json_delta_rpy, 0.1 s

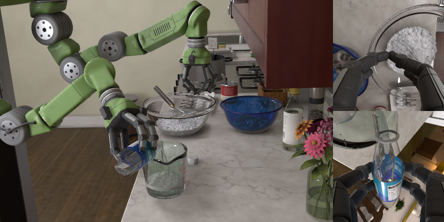R 616 -290 150, 61 -49 -62, 68 -7 73, 41, tips 18 -29 146, 18 28 146, -18 29 146, -18 -30 146. L 609 238 160, 0 1 -100, -100 -4 0, 0, tips 18 6 144, 18 -6 144, -18 -37 147, -18 38 147. Camera 1004 -1133 542, -34 89 -30, 94 34 -5

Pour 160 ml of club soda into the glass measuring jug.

{"right": {"grip": 0.21}}
